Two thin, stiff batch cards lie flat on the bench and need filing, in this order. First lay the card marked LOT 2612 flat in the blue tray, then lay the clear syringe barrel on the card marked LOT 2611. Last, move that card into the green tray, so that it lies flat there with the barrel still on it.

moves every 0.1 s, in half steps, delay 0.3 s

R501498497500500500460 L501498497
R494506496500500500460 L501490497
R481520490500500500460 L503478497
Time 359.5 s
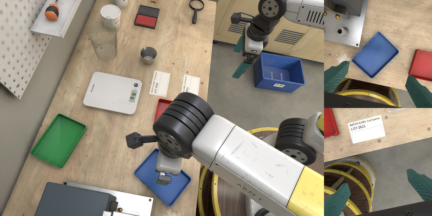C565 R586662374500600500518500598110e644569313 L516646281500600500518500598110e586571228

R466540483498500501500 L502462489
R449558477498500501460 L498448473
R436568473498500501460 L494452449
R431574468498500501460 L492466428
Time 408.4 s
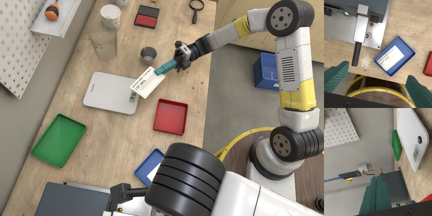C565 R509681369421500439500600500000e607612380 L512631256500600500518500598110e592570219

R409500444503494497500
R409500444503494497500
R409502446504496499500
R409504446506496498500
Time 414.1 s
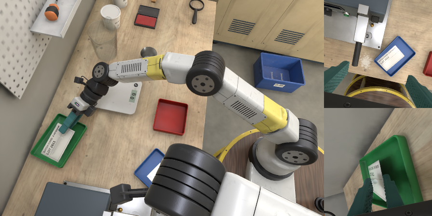C565 R427704317442557442525580554022e546630338 L512631256500600500518500598110e593570219

R505512502527500488500
R509508512518500491500
R511502517509500495500
R510500515504500499500
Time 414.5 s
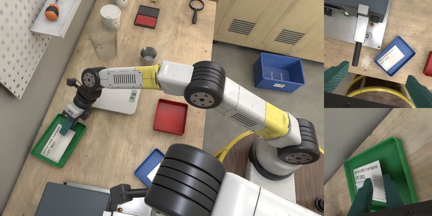C565 R427707317450576459534561571022e543626326 L512631256500600500518500598110e592570219

hold
hold
hold
R502482499
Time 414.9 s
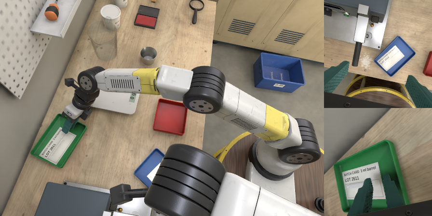C565 R429708320453581466536553577022e542625323 L512631256500600500518500598110e593570219

R504462500
R515442499
R529432498502500499540
R552432497502500499540e538430488
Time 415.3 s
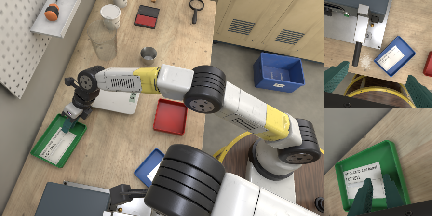C565 R428706320453581466536553576022e542625323 L512631256500600500518500598110e593570219

R574438498500500500540e555416492
R587442497500500500540e563414498
R588442495500500500540e568422498
R581444495499500498535e565434497
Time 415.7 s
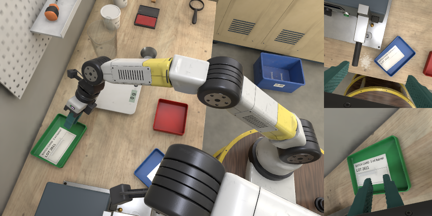C565 R437692320453582466536553577022e549612321 L512631256500600500518500598110e593570219

R574450498e559446497
R558464500
R538476499
R520488497
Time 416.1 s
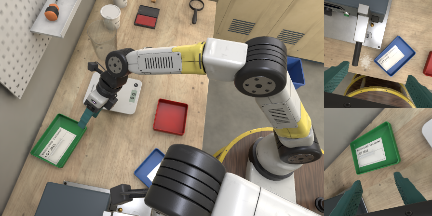C565 R456679320453581466537553577074e568591320 L512631256500600500518500598110e592570219

hold
hold
hold
hold
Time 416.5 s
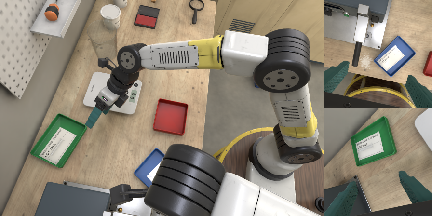C565 R461676319453582466537553577080e573587320 L512631256500600500518500598110e592570219

R503498501
hold
hold
hold
hold
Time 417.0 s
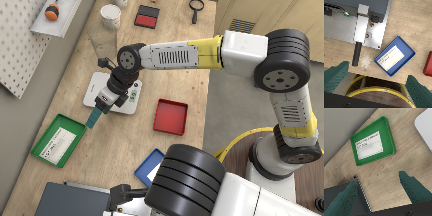C565 R461676320453582466537553577080e572587320 L512631256500600500518500598110e592570219

hold
hold
hold
hold
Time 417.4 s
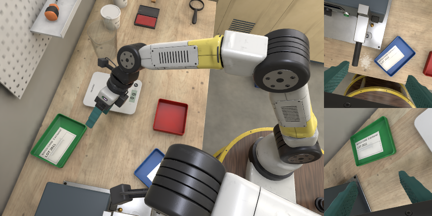C565 R461676320453582466537553577080e572587320 L512631256500600500518500598110e592570219

hold
hold
hold
hold
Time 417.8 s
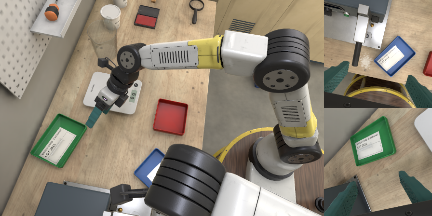C565 R461676320453582466537553577080e572587320 L512631256500600500518500598110e592570219

done
